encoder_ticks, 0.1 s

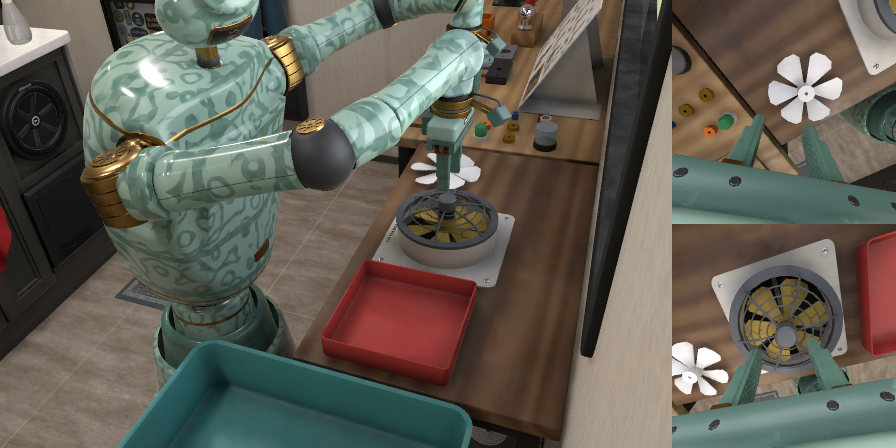R joints 117 -5 -87 68 -119 119 -144, 514 79 141, 0 0 -100, -5 -100 0, 52. L joints 120 67 -87 108 151 -133 45, 470 347 157, 1 -1 -100, -73 -69 0, 44. Torso joints 221. Base. Camera 725 -830 714, -35 73 -58, 92 38 -7
3375,1993,1061,2816,689,3406,405,52,3413,2805,1063,3275,3767,538,2565,44,221,0,0,2048

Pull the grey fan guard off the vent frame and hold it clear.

3375,1993,1061,2816,689,3406,405,52,3413,2805,1063,3275,3767,538,2565,44,221,0,0,2048
